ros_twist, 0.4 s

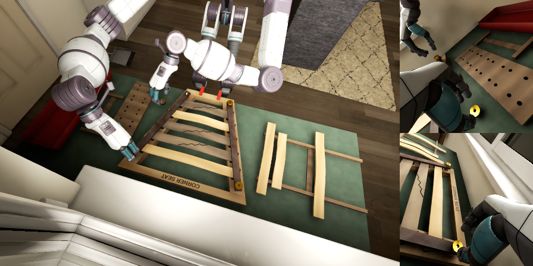R 921 -215 125, 1 0 -100, 55 83 0, 34, tips 21 31 153, 34 86 155, 9 85 154. L 603 -191 60, 0 0 -100, -95 32 0, 37, tips 22 -30 153, 34 -88 154, 9 -87 154. Base. Camera 1154 87 789, -47 -7 -88, -21 98 3

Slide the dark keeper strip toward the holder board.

right_twist: {linear: {x: 0.000, y: 0.000, z: 0.000}, angular: {x: 0.00, y: 0.00, z: 0.00}}
right_gripper: {position: 0.035}
right_thumb: {thumb_x: 0.000, thumb_y: 0.000, thumb_z: 0.000}
right_index: {index_x: 0.000, index_y: 0.000, index_z: 0.000}
right_middle: {middle_x: 0.000, middle_y: 0.000, middle_z: 0.000}
left_twist: {linear: {x: 0.021, y: 0.109, z: 0.148}, angular: {x: -0.01, y: -0.01, z: 0.37}}
left_gripper: {position: 0.042}
left_thumb: {thumb_x: 0.001, thumb_y: 0.006, thumb_z: 0.003}
left_index: {index_x: 0.000, index_y: -0.003, index_z: 0.000}
left_middle: {middle_x: 0.000, middle_y: -0.008, middle_z: 0.000}
cmd_vel: {linear: {x: 0.000, y: 0.000}, angular: {z: 0.000}}
